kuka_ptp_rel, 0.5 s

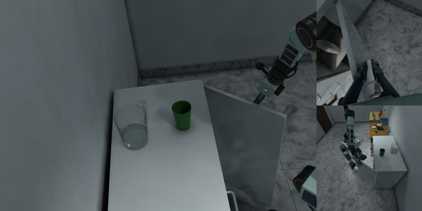R joints -13 25 -41 131 73 27 87, 457 -134 682, 37 2 -93, 7 -100 0, 16. Torso joints 128. Camera -123 882 1798, 56 -46 -69, -72 -69 -12

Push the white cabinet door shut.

PTP_REL {A1 -10.83, A2 -3.48, A3 2.86, A4 3.55, A5 -2.04, A6 -3.17, A7 1.13}
